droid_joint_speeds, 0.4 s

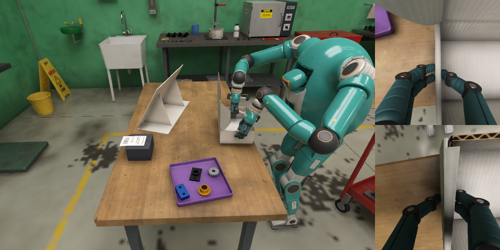R joints 65 40 -63 105 64 -91 -11, 426 -93 832, 8 0 -100, 10 100 1, 5, tips 0 0 145, 12 22 145, -12 22 145. L joints 45 48 -41 121 45 -94 144, 447 168 868, 37 -5 -93, -16 -99 -1, 5, tips 0 12 145, 12 -11 146, -12 -10 146. Torso joints 482. Base. Camera 710 1049 1495, -1 -84 -54, -100 2 -2

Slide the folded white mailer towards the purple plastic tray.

[0.08, -0.16, 0.04, -0.38, -0.02, 0.01, 0.11, 1.00, 0.000, 0.000, 0.000, 0.000, 0.000, 0.000, 0.000, 0.000, 0.000, 0.25, -0.05, -0.02, -0.66, 0.24, 0.37, -0.67, 1.00, 0.000, 0.000, 0.000, 0.000, 0.000, 0.000, 0.000, 0.000, 0.000, 0.000, 0.000, 0.000, 0.000]
